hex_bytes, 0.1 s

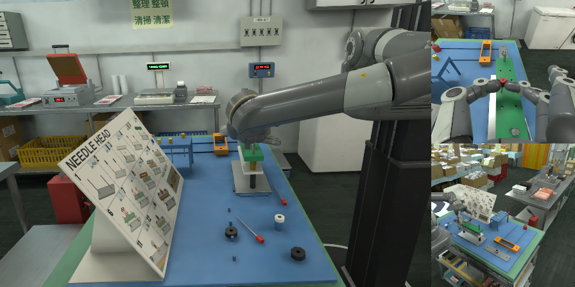R 88 282 831, 7 46 88, 100 -1 -7, 6, tips 0 -16 157, 30 99 175, 0 13 160, -30 99 175. Base. Camera 458, -1 35 94, 100 3 0

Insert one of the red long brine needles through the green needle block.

7D380381B80468F800FFF800800800800800800800800800800800800800800800
